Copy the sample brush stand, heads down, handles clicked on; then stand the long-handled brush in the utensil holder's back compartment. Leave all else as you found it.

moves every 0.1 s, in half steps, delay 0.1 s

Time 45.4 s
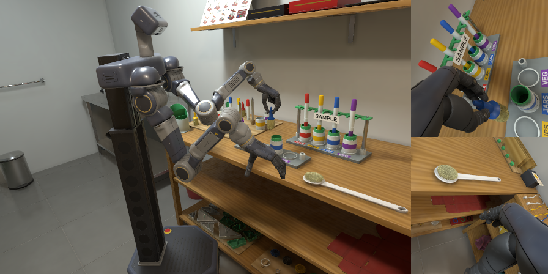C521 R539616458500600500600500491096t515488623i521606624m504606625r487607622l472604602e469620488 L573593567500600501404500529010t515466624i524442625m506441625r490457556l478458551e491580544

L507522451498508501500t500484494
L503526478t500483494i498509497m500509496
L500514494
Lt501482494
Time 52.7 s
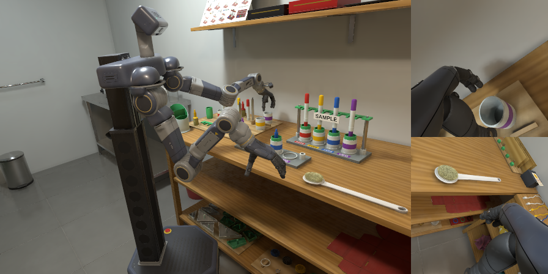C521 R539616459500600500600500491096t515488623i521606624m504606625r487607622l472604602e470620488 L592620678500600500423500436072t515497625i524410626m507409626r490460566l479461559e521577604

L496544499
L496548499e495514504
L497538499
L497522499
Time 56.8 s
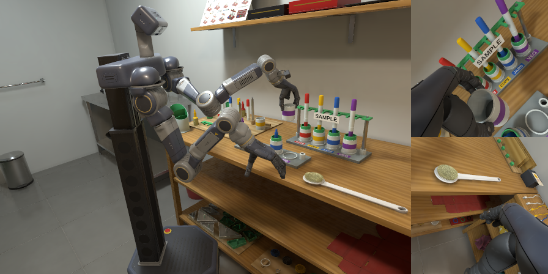C521 R539616458500600500600500491096t515488623i521606624m504606625r487607622l472604602e469620488 L589587550500600500408500460051t514487624i524421625m507421625r490457556l478458551e494571542

L497578444500506500500
L499598477499506498500t502482498
L499606496e480552511
L497604503498502501500e481546512
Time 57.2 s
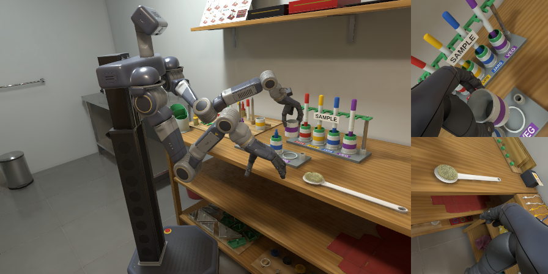C521 R539616458500600500600500491096t515488623i521606624m504606625r487607622l472604602e469620488 L589607542500600500407500464051t515487624i524421625m507421625r490457556l478458551e489581543

L497588503e488540516
L497566503500502500500e492530513
L499542503
L498516501
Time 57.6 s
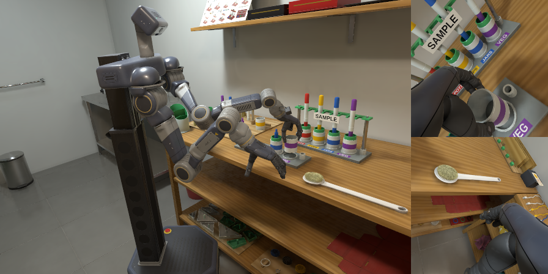C521 R539616458500600500600500491096t515488623i521606624m504606625r487607622l472604602e470620488 L588623542500600500406500465051t515487624i524421625m507421625r490457556l478458551e487587545

hold
hold
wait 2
L499496504
hold
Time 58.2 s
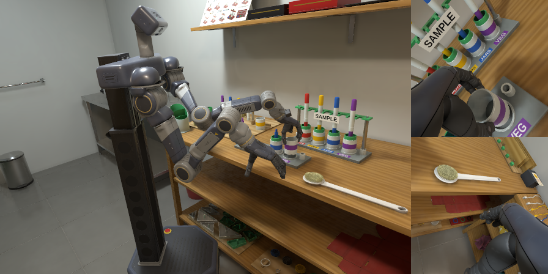C521 R539616458500600500600500491096t515488623i521606624m504606625r487607622l472604602e470620488 L588623542500600500406500465051t515487624i524421625m507421625r490457556l478458551e487587545

L497498505
hold
hold
L495510504499500498500
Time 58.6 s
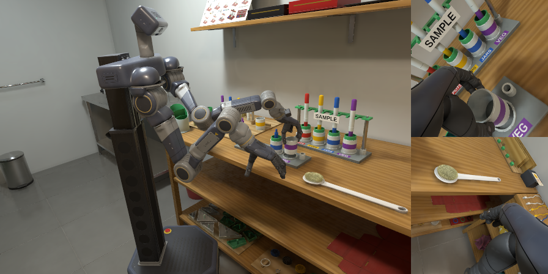C521 R539616458500600500600500491096t515488623i521606624m504606625r487607622l472604602e470620488 L588623542500600500406500465051t515487624i524421625m507421625r490457556l478458551e487588545

L493520504
L492522502497500499500
L496516501
L499512503
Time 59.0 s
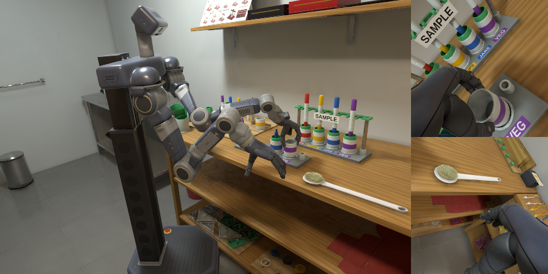C521 R539616458500600500600500491096t515488623i521606624m504606625r487607622l472604602e470620488 L588627542501600499406500465051t515487624i524421625m507421625r490457556l478458551e485590546

L499510503
hold
hold
hold
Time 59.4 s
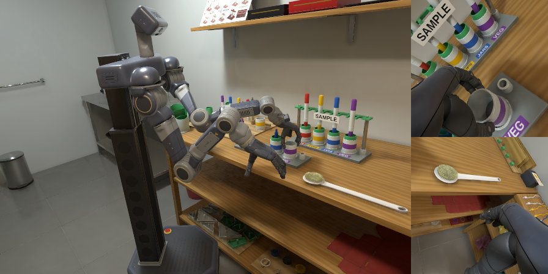C521 R539616458500600500600500491096t515488623i521606624m504606625r487607622l472604602e470620488 L588629542501600499406500465051t515487624i524421625m507421625r490457556l478458551e485591547

Lt500491499i499505499m500504499
L499496503t499500500i500501500m500501500
Lt500501500i500498500m500499500
Lt500502500i500497500m500497500
L496496501t500503500i500496500m500496500
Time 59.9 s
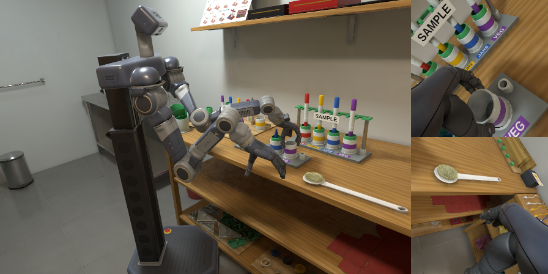C521 R539616458500600500600500491096t515488623i521606624m504606625r487607622l472604602e470620488 L588628542501600499406500465056t515490624i524419625m507420625r490457556l478458551e485591547

L496492501t500507500i500492500m500492500r500501502l500501501
L499472503i500492500m500492500r500503503l501503503
L499448503r500502506l500501504
L499422503500498500500r500501504l500501503
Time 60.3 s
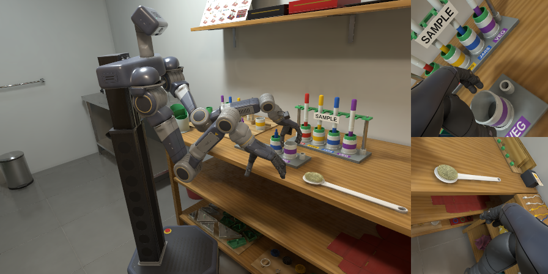C521 R539616458500600500600500491096t515488623i521606624m504606625r487607622l472604602e470620488 L588623542501600499406500465070t515496624i524411625m507411625r490460559l478460553e486589545

L497404503l501501506e515452481
L494394508500496500500r500500502
L488396521500492500500r500500502
L477414547500490500500r500500502
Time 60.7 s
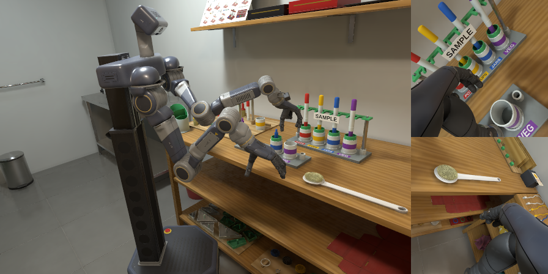C521 R539616458500600500600500491096t515488623i521606624m504606625r487607622l472604602e469620488 L586601544501600499408500462072t515497624i524410625m507410625r490460563l479461559e489579542

L466434570500488500500r500500502
L456458586500484500500r500500502e494500496
L450474594501482502500r500500502e493506498
L449488596501482502500e495514504
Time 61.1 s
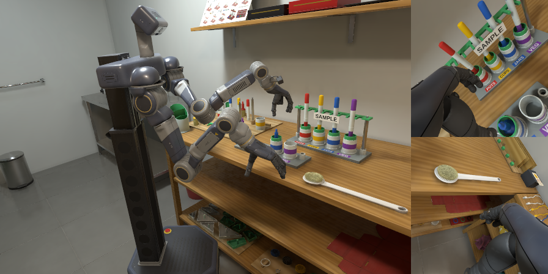C521 R539616458500600500600500491096t515488623i521606624m504606625r487607622l472604602e469620488 L578590562501600499413500451072t515497624i524410625m507410625r490460565l479461559e488578540

L452498598502480499500e496518508
L452502598502478499500
L450502598501478502500
L450502598501478502500
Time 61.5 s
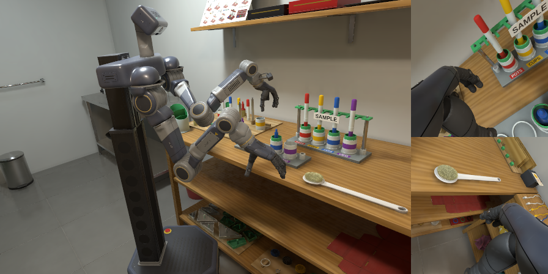C521 R539616458500600500600500491096t515488623i521606624m504606625r487607622l472604602e469619488 L568590583501600499421500438072t515497624i524410625m507410625r490460566l479461559e487583542

L450502598500480500500
L450502598500480500500e516508516
L450504598501478502500e520504517
L452504598501478502500e526504521
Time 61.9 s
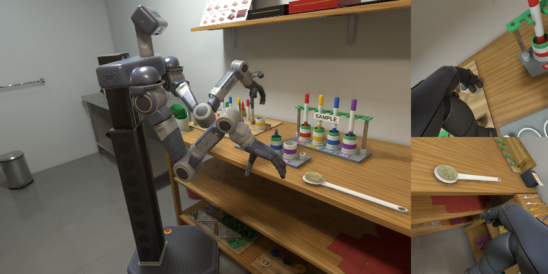C521 R539616458500600500600500491096t515488623i521606624m504606625r487607622l472604602e469619488 L557591604501600499432500426072t515497624i524410625m507410625r490460566l479461559e490585546

L452502598500478500500e529502524
L450502598500478500500e532500528
L450502598503478501500e536500533
L450502598503480501500e539498538
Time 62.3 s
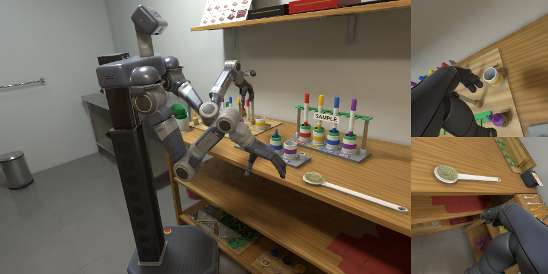C521 R539616458500600500600500491096t515488623i521606624m504606625r487607622l472604602e469620488 L547592626501600500445500416072t515497624i524410625m507410625r490460566l479461559e497585552

L451502596500480500500e543494541
L451504596500478500500e543492547
L452502598500478500500
L450502598500478500500
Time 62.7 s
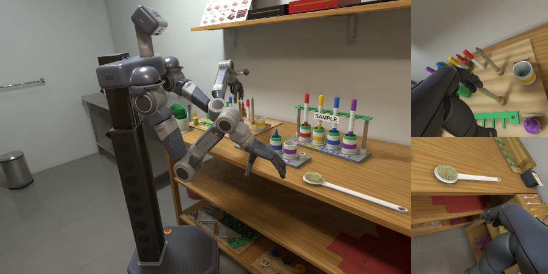C521 R539616458500600500600500491096t515488623i521606624m504606625r487607622l472604602e469619488 L537593647501600499459500409072t515497624i524410625m507410625r490460566l479461559e507583562

L449504596502478499500
L451502596502480499500
L451502596500480500500e537484570
L449504596500478500500e532482574
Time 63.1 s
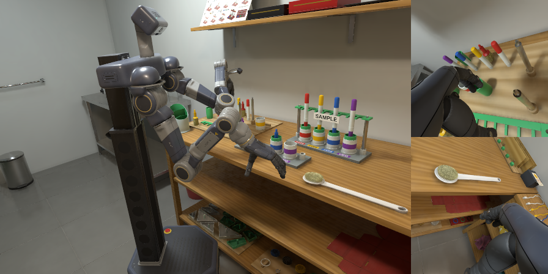C521 R539616458500600500600500491096t515488623i521606624m504606625r487607622l472604602e469620488 L527593668501600499474500403072t515497624i524410625m507410625r490460566l479461559e516580578

L449502596502478499500e525486578
L449502596503478501500e518490582
L451502596501478502500e514486584
L451502596500478500500e509484585
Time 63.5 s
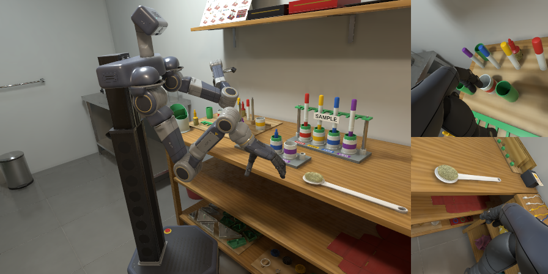C521 R539616459500600500600500491096t515488623i521606624m504606625r487607622l472604602e469620488 L516594690500600499491499400072t515497624i524410625m507410625r490460566l479461559e521577596

L448502594502480499500e502484585
L448502594502480499500
L450504594502480499500
L450508594502482499500
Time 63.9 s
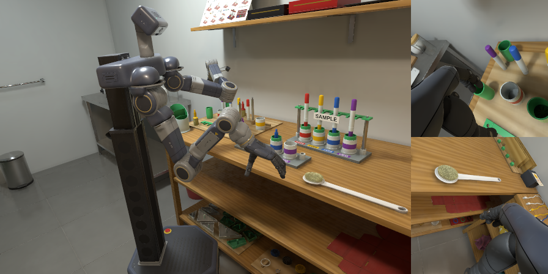C521 R539616459500600500600500491096t515488623i521606624m504606625r487607622l472604602e470620488 L506595711500600500506500400072t515497624i524410625m507410625r490460566l479461559e521573616

L452516593502486499500
L453528589502488499500e471496574
L455542582502490499500e468502565
L466560564502494499500e469516548
